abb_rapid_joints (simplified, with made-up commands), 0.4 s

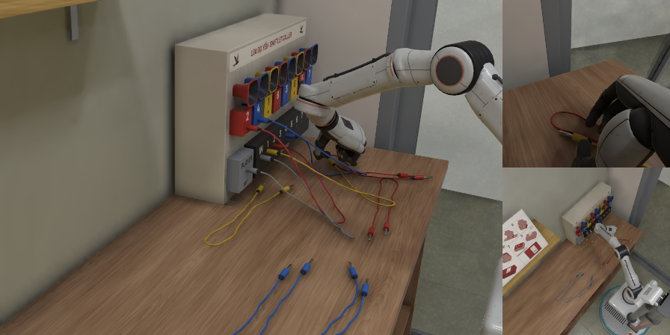R joints 21 47 71 -72 80 127, 676 -427 25, 31 -35 -88, -75 -66 -1, 12, tips 24 43 154, 25 90 157, 9 62 105, -14 57 94, -30 55 84. Torso joints 425. Base. Camera 173 1243 684, 39 -84 -37, -90 -43 4
MoveAbsJ [20.7,47.1,71.1,-72.3,80.2,127.1], v10, fine, tool0;
g_MoveTo 11.7;
Set_thumb [24.2,43.1,154.4];
Set_index [24.5,90.2,157.2];
Set_middle [9.1,62.1,105.2];
Set_ring [-13.8,57.3,93.6];
Set_little [-30.0,55.3,84.2];
Set_torso [424.7];
Set_base [0.0,0.0,0.0];

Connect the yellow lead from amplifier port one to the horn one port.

MoveAbsJ [20.4,50.8,67.7,-72.4,81.6,128.0], v60, fine, tool0;
g_MoveTo 11.9;
Set_thumb [24.3,43.2,154.4];
Set_index [24.5,89.9,157.0];
Set_middle [9.1,62.3,104.9];
Set_ring [-13.9,57.4,93.7];
Set_little [-29.7,55.3,84.2];
